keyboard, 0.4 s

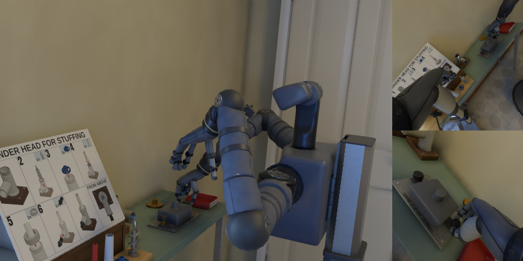R 3 625 1799, 1 100 0, -100 1 8, 10, tips 16 29 124, 15 65 125, 6 44 67, -9 40 60, -21 40 54. L 29 352 1277, 0 100 0, 71 0 -70, 96, tips 15 12 123, 21 -106 124, 4 -106 125, -13 -107 122, -28 -104 102. Base. Camera 669, 1 19 98, 100 -7 0

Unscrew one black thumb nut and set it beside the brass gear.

R> q24 x10 middle 0 1 -3 ring -1 1 -3 little -1 2 -3
